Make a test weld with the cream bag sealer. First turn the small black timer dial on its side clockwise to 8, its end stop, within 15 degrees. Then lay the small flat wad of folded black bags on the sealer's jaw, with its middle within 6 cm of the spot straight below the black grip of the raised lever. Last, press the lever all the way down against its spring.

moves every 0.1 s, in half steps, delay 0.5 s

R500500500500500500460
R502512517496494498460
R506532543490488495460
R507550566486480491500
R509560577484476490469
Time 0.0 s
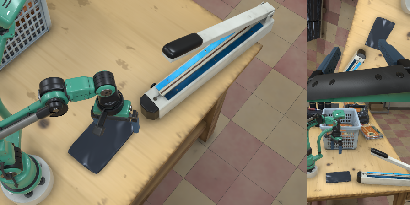C565 R475731342507599490401508515076

R510566584482476489500
R512566586482476489500
R510564584484476490500
R510564587482474492500
R510564587481474490500
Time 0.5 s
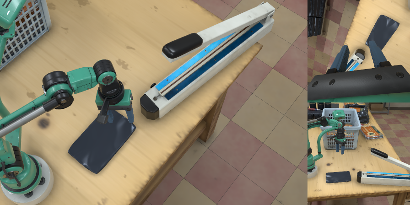C565 R476739352513598484401514503036

R511566589481474490500
R510564584481476490500
R512564586481476490500
R511564589481476490500
R512564586481478490500
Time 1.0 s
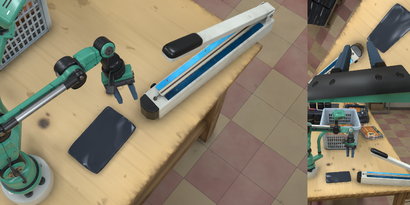C565 R478756374526592472405521479031

R510564584481478490500
R512564586481478490500
R510558581482478492500
R510550571485482492500
R506534546489488494500
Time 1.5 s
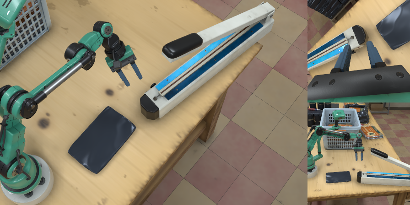C565 R481772397541584464414523455031

R503516521
hold
hold
R502502499500498503500
R511516488492492515500
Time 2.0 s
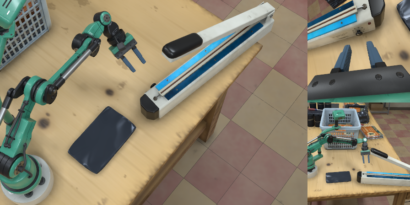C565 R483787417554574460425521437031

R521530476483484526500
R530540468480482531500
R532544467479480534500
R530544468484484527500
R526542469489488518500
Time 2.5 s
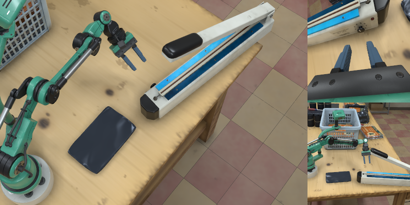C565 R484788418555573460427519435031

R520536477495494510500
R514526485498498504500
R508514491498500501500
hold
hold
